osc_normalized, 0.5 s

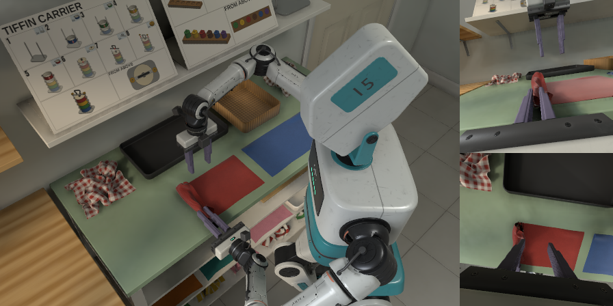R 480 -218 902, 0 0 -100, -74 -67 0, 60. L 462 -91 797, 67 -74 0, -74 -67 0, 16. Base. Camera 360 675 1942, 1 -67 -74, -100 -2 0

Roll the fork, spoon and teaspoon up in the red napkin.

[0.000, 0.000, 0.000, 0.000, 0.000, 0.000, 0.06, 0.001, 0.001, -0.004, -0.003, -0.001, -0.002, 0.89, 0.000, 0.000, 0.000]
